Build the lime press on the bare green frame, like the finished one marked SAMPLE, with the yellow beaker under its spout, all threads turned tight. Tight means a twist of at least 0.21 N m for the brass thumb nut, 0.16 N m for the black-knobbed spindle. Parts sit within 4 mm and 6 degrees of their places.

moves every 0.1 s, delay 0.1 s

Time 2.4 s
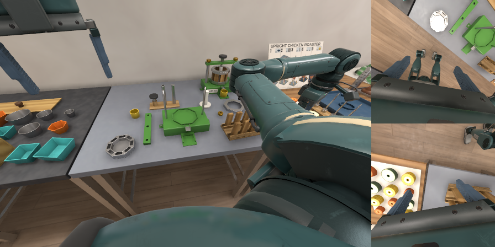C543 R615592354500600501416500445110e542543341 L446532309500600501584499554110e409490244 E467543

hold
R500497500 L500497500
R500490500e500491500 L500490500e500491500
R500482500e500482500 L500482500e500482500
R500477500e500477500 L500477500e500477500
R500477500e500477500 L500477500e500478500
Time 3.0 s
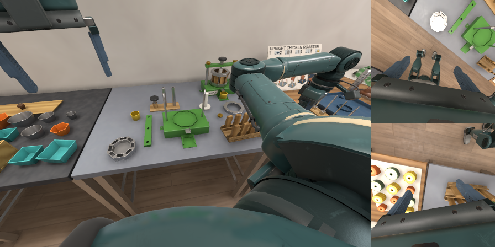C543 R615591354500600501416500445110e542544341 L446531309500600501584499554110e409491245 E467543

R500480500e500479500 L500480500e500479500
R500488500e500485500 L500488500e499484500
hold
R500500500 L500500500
hold
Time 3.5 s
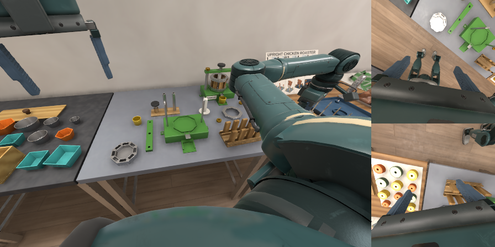C543 R615592354500600501416500445110e542543341 L446532309500600501584499554110e409490245 E467543

hold
hold
R500480500
R500461500
R500452500e502467498
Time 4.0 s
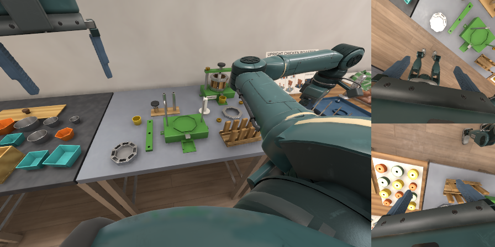C543 R615586354500600501416500445110e542542341 L446532309500600501584499554110e409490244 E467543

R499456500e501461496
R500472500e500472496
Re501492499
R500500500
hold
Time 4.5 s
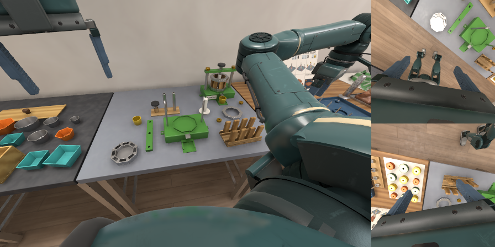C543 R616571354500600501416500445110e543529340 L446532309500600501584499554110e409490244 E467543

B501500499
B505496493
B514489480
B524481465
B534474453
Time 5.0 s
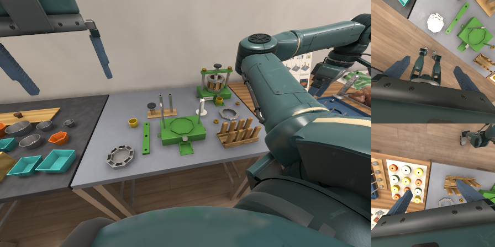C543 R615571354500600501416500445110e541529339 L446532309500600501584499554110e409490242 E467543

B540469444
B543466438
B544464436
B543465437
B540468442
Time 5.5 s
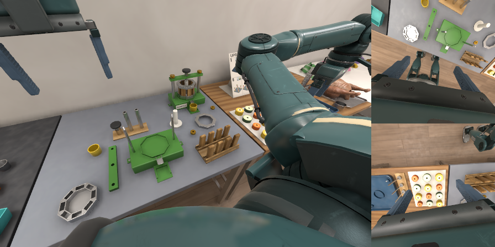C543 R615571354500600501416500445110e540529337 L446532309500600501584499554110e409490239 E467543

B533474451
B525480463
B516487477
B507495490
hold
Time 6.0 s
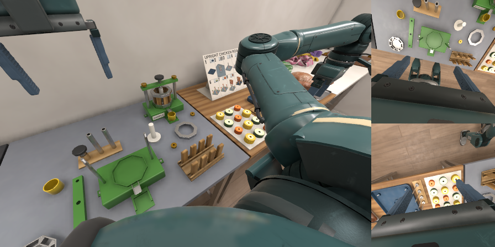C543 R615572354499600500416500445110e542529339 L446532309500600500584500554110e409490243 E467543

hold
hold
hold
hold
hold
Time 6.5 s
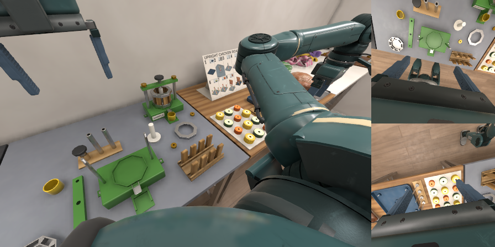C543 R615572354500600501416500445110e543529339 L446532309500600501584499554110e409490244 E467543

hold
E508500
E532500
E565500
E594501
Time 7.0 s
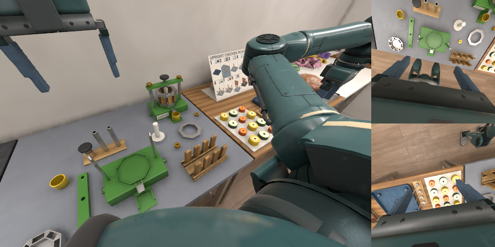C543 R624572346500600501413500451110e550529336 L451532312500600501587499549110e410490250 E471543

E606501
E598501
E570500
hold
hold
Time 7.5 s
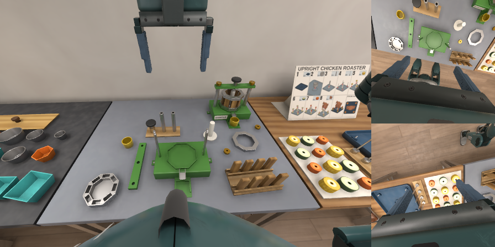C543 R664571275500600501400500497110e595529300 L496532325501600500600499503110e431490288 E498543

hold
hold
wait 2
L499501500500499500460
L494507499500496500460
L486515497500492500460
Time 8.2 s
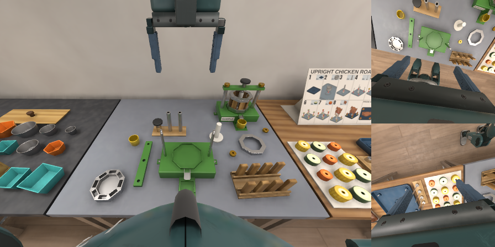C543 R666572269500600501400500500110e597529297 L499532324501600500600499501106e433490290 E500543

L474526495500485500460
L465537493500478500460
L459544492500475500460e459507491
L458545491499474500464e460508489
L458545491499473500500e462510488
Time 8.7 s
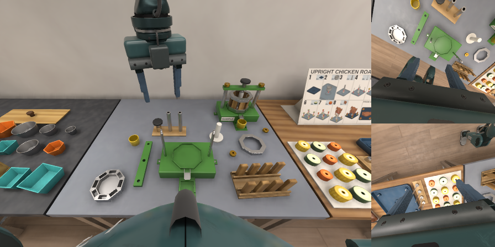C543 R666571269500600501400500500110e597529297 L482550321500600501594499535061e417493288 E500543

L457547491500473500500e464513488
L458546492500474500500e466514488
L458546491500474500500e468515487
L458547491500474501500e468521489
L459547491499474501500e463537492
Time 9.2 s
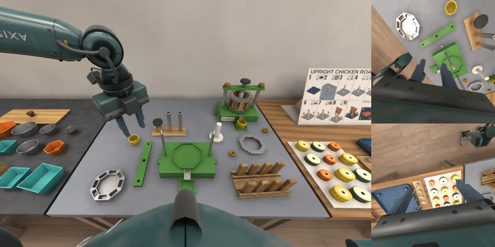C543 R666571269500600501400500500110e597529297 L459575317501600501565499576038e397500282 E500543

L460546492499474500500e462546490
L459548492500474500500e464548485
L460548492501475501500e468546481
L462547492500476501500e472545478
L465545493500478500500e478538477
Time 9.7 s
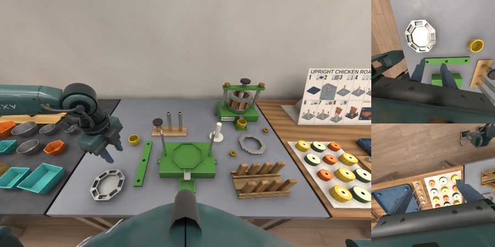C543 R666571269500600501400500500110e597529297 L437601313500600500523500597038e378523275 E500543

L470540494500482500500e485530480
L480530496500488501500e492520488
L489520498500493501500e497509496
L496509500e499503499
hold
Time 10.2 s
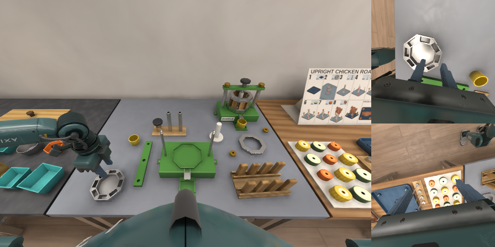C543 R666572269500600501400500500110e597529297 L425619310500600500498500600038e371537266 E500543

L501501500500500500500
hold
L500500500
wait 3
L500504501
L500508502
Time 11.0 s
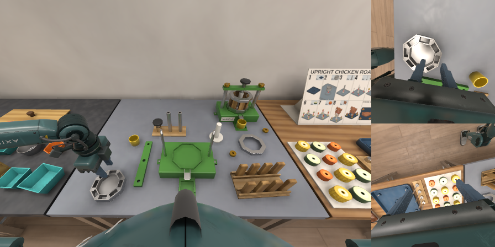C543 R666572269500600501400500500110e597529297 L425619311500600500498500600038e371537266 E500543

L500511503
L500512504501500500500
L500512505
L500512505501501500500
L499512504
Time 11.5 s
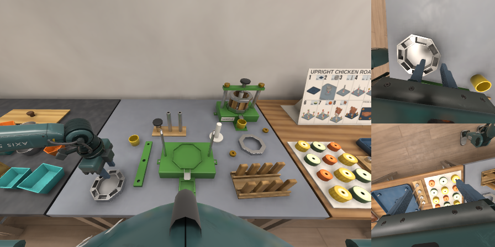C543 R666572269500600501400500500110e597529297 L426624312500600500498500600038e372539269 E500543

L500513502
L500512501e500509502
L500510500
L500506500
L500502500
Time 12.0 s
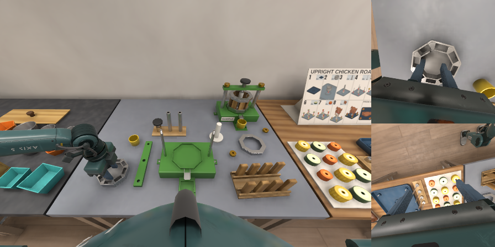C543 R666572269500600501400500500110e597529297 L425630314500600501499499600038e373542271 E500543

hold
hold
hold
L500488500
L500478504
L500480517
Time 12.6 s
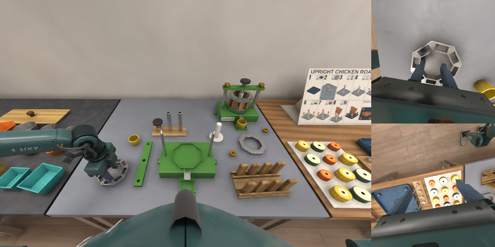C543 R666571269500600501400500500110e597529297 L425629314500600501499499600038e373542270 E500543

L499489529500501500500
L499498530500502500500
L500504523
L500505513
hold
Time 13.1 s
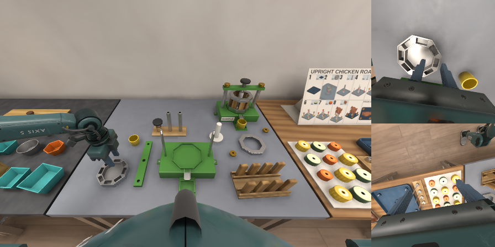C543 R666572269500600501400500500110e597529297 L425624325500600501500499600038e376540276 E500543

hold
hold
hold
L500506500
L500513500
L500515500
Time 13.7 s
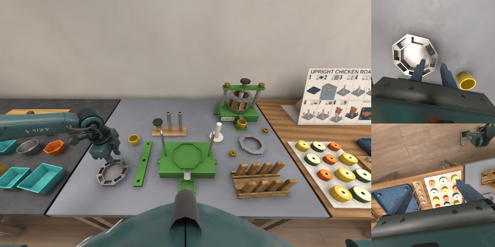C543 R666572269500600501400500500110e597529297 L425626327500600501500499600038e377541277 E500543

L500512500
L500507500
hold
hold
hold
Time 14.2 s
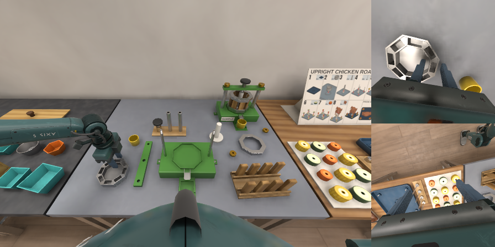C543 R666571269500600501400500500110e597529297 L425631327500600501500499600038e378543278 E500543

L500500500500501500462
hold
hold
hold
hold
hold
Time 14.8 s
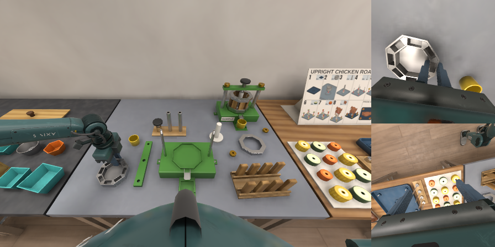C543 R666571269500600501400500500110e597529297 L425631327500600501501499600019e377543278 E500543

L501494499
L501484499500499500500
L507469497
L517455492e498482496
L528449487e503479502
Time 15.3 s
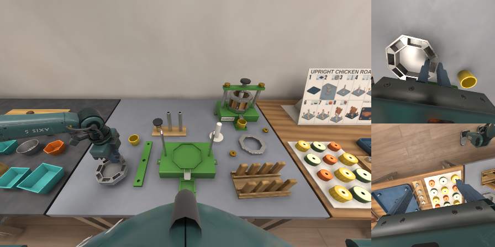C543 R666571269500600501400500500110e597529297 L427622325500600502500498600019e377541276 E500543

L535449484e506479506
L540452484e512479513
L543455484e516479517
L546457486e522477521
L548459490e528476524
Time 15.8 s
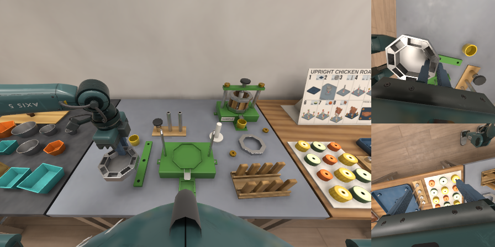C543 R666571269500600501400500500110e597529297 L448596317500600502500498600019e381529281 E500543

L551460496500501499500e534475526
L552463503e541476527
L552468512e545481527
L552473521e549486526
L552482530e552490524
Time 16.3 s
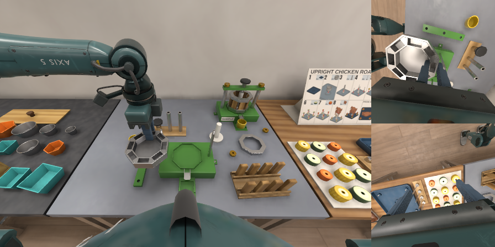C543 R666572269500600501400500500110e597529297 L475577318501600501501499600019e400517295 E500543

L550493536e554498522
L543511537e549509520
L535530534e542520518
L524547526e530525514
L513558515
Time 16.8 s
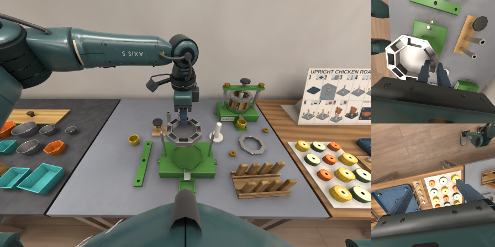C543 R666572269500600501400500500110e597529297 L499582336501600501501499600019e427519306 E500543

L504560507
L500559502
L498549500
L499533499
L499517499
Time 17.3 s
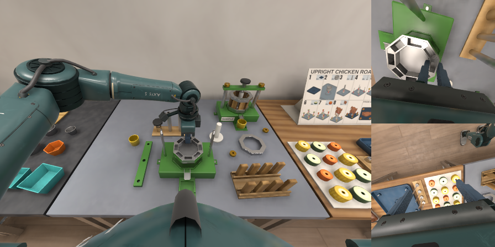C543 R666572269500600501400500500110e597529297 L501611338501600502501498600019e434534310 E500543

L499506500
hold
L499499500499500500500
hold
hold
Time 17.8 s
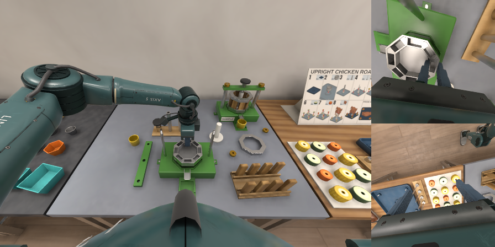C543 R666572269500600501400500500110e597529297 L501614339501600501501499600019e434537310 E500543

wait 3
L499499501499500500500
L499501501
L499503501
L500504500
L500504499
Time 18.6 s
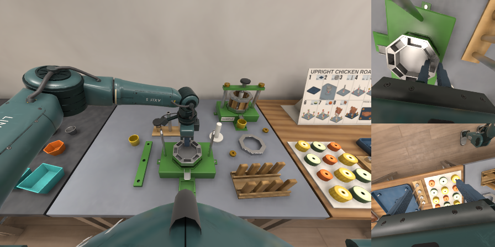C543 R666572269500600501400500500110e597529297 L500615339501600501501499600019e434537310 E500543

L500504499
L500504500
L500504500
L500504499
L500503500
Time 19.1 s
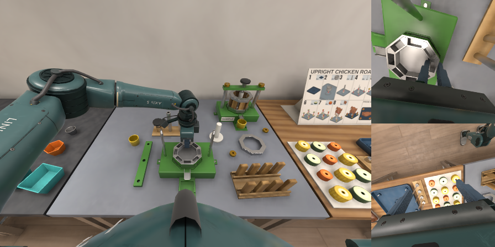C543 R666572269500600501400500500110e597529297 L500617339501600501501499600019e434539310 E500543

L500501500
hold
hold
L500500500500500500512
hold
hold
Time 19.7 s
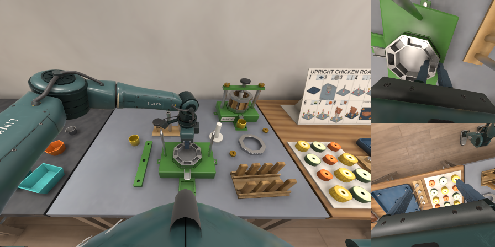C543 R666572269500600501400500500110e597529297 L500618339501600501501499600027e434540311 E500543

hold
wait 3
R501497497499499499500
R503493492496499498500
R505488486494498498500
R506482481491497497500e504505498
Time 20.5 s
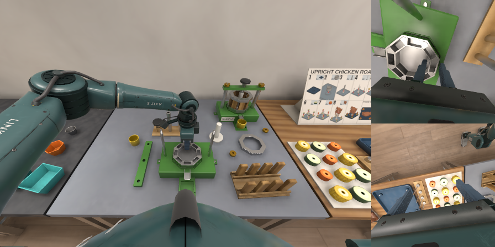C543 R666570268501600498400501499110e597529297 L500618339501600501501499600031e434540310 E500543

R506476477489496496500e505507498
R506470473486495495500e507508497
R505463470483495495500e508508496
R503457469480495496500e509507495
R500451469478495496500e508507495
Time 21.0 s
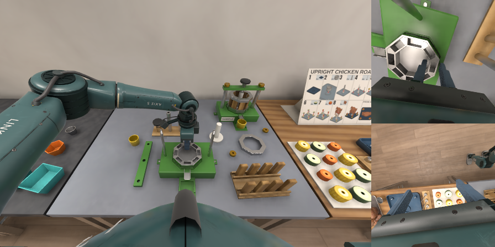C543 R669556255510597476401508490110e600532295 L500618339501600501501499600031e434540311 E500543

R496445471476495496500e508509495
R491439475473497497500e510509494
R485435480471499498500e511510493
R479433485471501499500e511509492
R474432493470503500500e512507491
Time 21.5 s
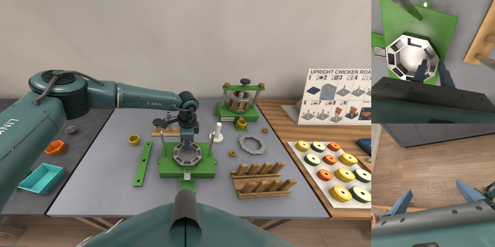C543 R666526240518575437402506480110e605537292 L500618339501600501501499600031e434540311 E500543

R468432501470506500500e512507490
R463435508471509500500e511508489
R459440516472512499500e512506488
R457446523472514498500e511505489 Le500500500
R456454530474515497500e511505489 Le501501500
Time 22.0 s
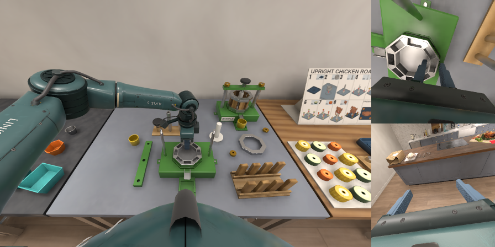C543 R648490242507532406400498491110e611540287 L500618339501600501501499600031e434539310 E500543

R456463536476517497500e511504488 Le501501500
R458472540477518496500e511504488
R460482543479518496500e511505488
R463490545481518495500e510504488
R468497544482517494500e509504489
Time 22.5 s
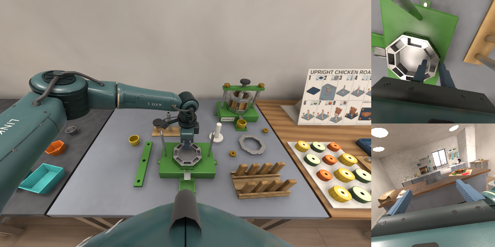C543 R625472261478489403402506521110e616542281 L500619339501600501501499600031e434540311 E500543

R472503541484516494500e508504489
R476508539486515494500e508502490
R482511535488513495500e506502492
R486513530490511495500e505502493
R488513525492509495500e505500493
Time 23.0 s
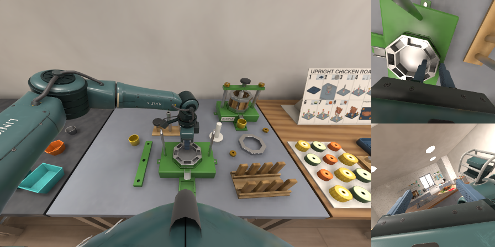C543 R611474283451467420413525543110e620543276 L500618339501600501501499600031e434539311 E500543

R491512519494507496500e504500494
R494509514495505497500
R497506509497504498500
R499503504
hold
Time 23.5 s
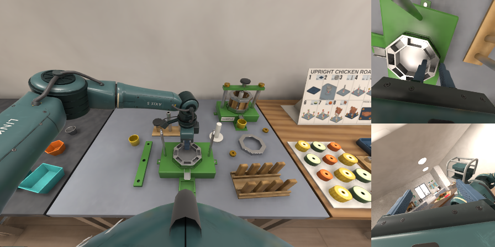C543 R607479293439462430421535550110e621544273 L500618339501600501501499600031e434540310 E500543

hold
R499500500
R497501501499500499500
R490502503499501496500
R479503505499503492500
R468506508499504488500e501495499
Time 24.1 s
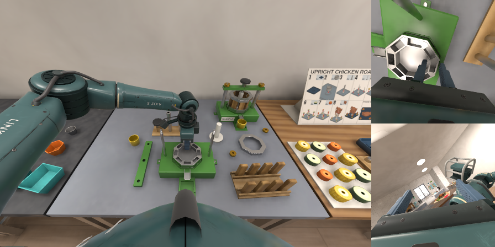C543 R605480294437463431422538550110e621544273 L500618339501600501501499600031e434540311 E500543

R459512510499505484500e501495498
R451519512499507481500e501496499
R445527514501508478500e500495498
R442537514503509474500e501491497
R442548513505509471500e501492498
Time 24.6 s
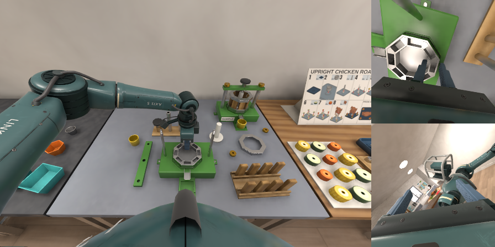C543 R582488300422484439443560557110e622542273 L500618339501600501501499600031e434540310 E500543

R446558512507508470500e501494497
R453567510510507469500e501493498
R462575508513506467500e502493496
R473578507516503467500e502491495
R484579506518500468500e501492497
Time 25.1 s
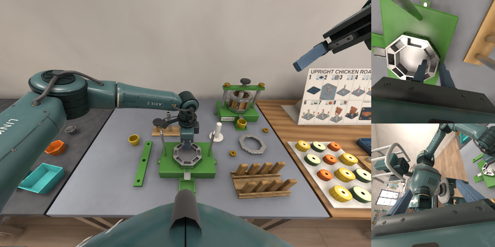C543 R555520306421538452490569572110e622538272 L500618339501600501501499600031e434540310 E500543

R494576504519497469500e502494496
R503570503520495472500e502492495
R510563502520493474500e501493496
R514554502519491476500e502494495
R515545502517489479500e501495497
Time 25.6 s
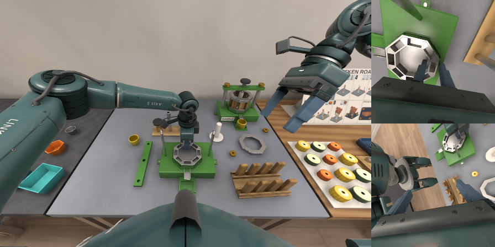C543 R552560308458586472515537592110e623534270 L500618339501600501501499600031e434540311 E500543

R515537502516488482500e501497497
R513530502514488485500e501497497
R511522502512489487500e500494498
R509516502509491490500e500497499
R506511501507493493500e501498498
